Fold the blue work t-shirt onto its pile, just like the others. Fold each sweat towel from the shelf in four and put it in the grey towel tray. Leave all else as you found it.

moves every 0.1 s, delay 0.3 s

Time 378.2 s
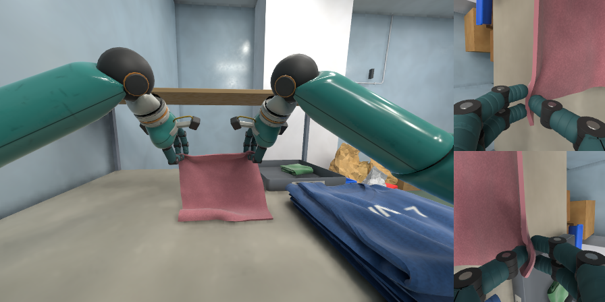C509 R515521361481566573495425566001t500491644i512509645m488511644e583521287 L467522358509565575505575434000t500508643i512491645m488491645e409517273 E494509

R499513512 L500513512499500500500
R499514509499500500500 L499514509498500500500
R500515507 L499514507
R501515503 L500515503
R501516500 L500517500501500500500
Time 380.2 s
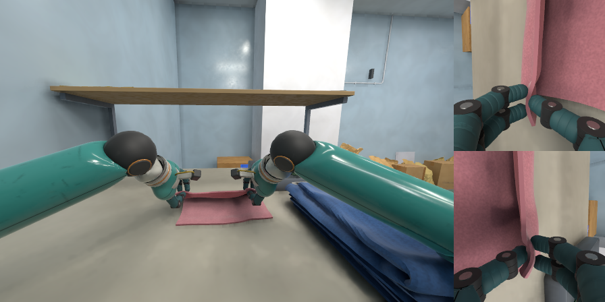C509 R516547357481562576495422562001t500491644i512509645m488511644e586535272 L468548354509562578505578438000t500508643i512491646m488491645e408531260 E494509

L500501499500500500500
R500500501500500500500 L500500500
hold
R500500500
hold
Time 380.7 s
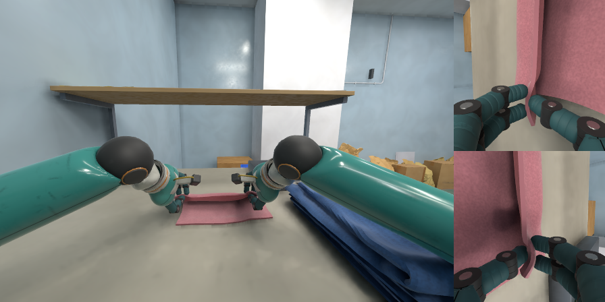C509 R516548355481561577496421561001t500491644i512509646m488511644e587535272 L468549351509561579504579438000t500508643i512491646m488491645e407532259 E494509

hold
R502501499 L501501498
R503501498 L503501495
R504502496 L504502492
R505502495 L505502490
R505502494 L506502489
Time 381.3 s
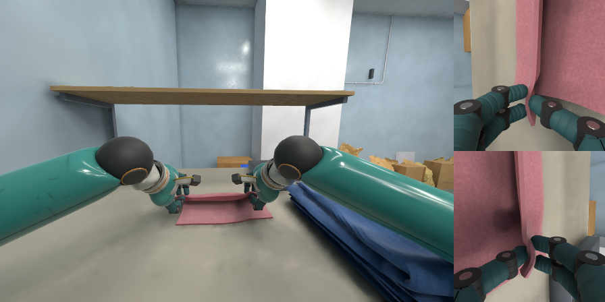C509 R516548355481561577496421561001t500491644i512509645m488511644e588536271 L469549350509561579504579438000t500508643i512491646m488491645e407533258 E494509

R505502494 L506502489
R506503493 L506503489
R506503493 L506503489
R505502494 L506503488
R505503495 L506502489
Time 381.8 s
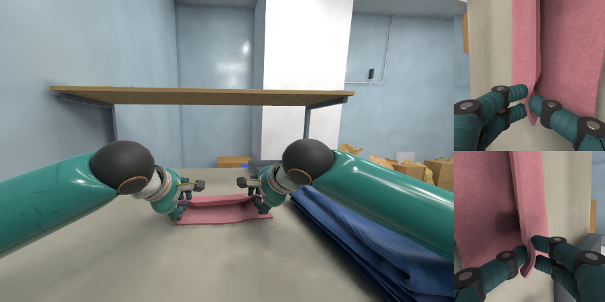C509 R519550351481561577496421562001t500491644i512509645m488511644e591537268 L472550345509561579504579438000t500508643i512491646m488491645e408535256 E494509

R504502496 L505502492
R503501497 L503502495
L501501497
Rm500494498 Lm500508497
Rt500505497i500496498m500498499 Lt500496498i500504498m500503498
